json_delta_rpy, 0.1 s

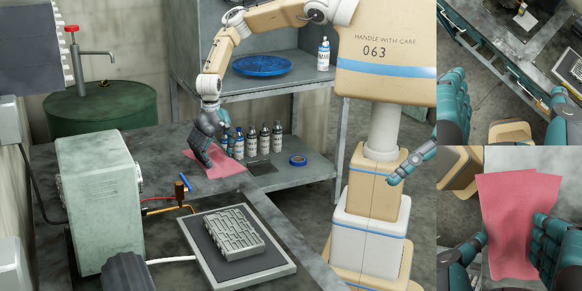R 209 -549 32, -7 5 -100, 78 -62 -8, 84, tips 0 -56 180, 43 54 183, 14 54 183, -14 54 183, -43 54 183. L 594 176 248, 53 -21 -82, -6 -98 21, 156, tips 0 97 180, 43 -93 183, 14 -93 183, -14 -93 183, -43 -93 183. Camera 1656 127 837, -82 -38 -44, -41 91 -2

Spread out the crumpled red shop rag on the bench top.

{"right": {"position": {"x": -7.9, "y": 9.2, "z": 0.0}, "rotation": {"roll": 0.0, "pitch": 0.0, "yaw": -0.8}, "grip": 0.53, "index": {"index_x": 0.0, "index_y": -1.1, "index_z": 0.0}}}
